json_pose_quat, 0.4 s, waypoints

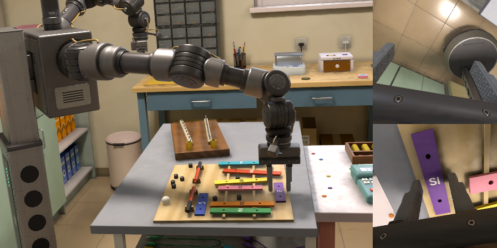R 448 -746 828, -1 0 -100, -83 55 1, 38. L 498 307 1035, 0 0 -100, -34 -94 0, 110. Base. Camera -386 -1871 1413, 43 86 -27, 89 -46 -7
{"right": {"position": [0.448, -0.746, 0.828], "rotation": [0.005, 0.474, -0.881, -0.001], "gripper": 0.038}, "left": {"position": [0.498, 0.307, 1.035], "rotation": [0.001, -0.985, 0.172, 0.000], "gripper": 0.110}, "base": [0.000, 0.000, 0.000]}

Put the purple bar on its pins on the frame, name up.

{"right": {"position": [0.448, -0.746, 0.821], "rotation": [0.004, 0.474, -0.881, 0.000]}, "left": {"position": [0.498, 0.308, 1.035]}}
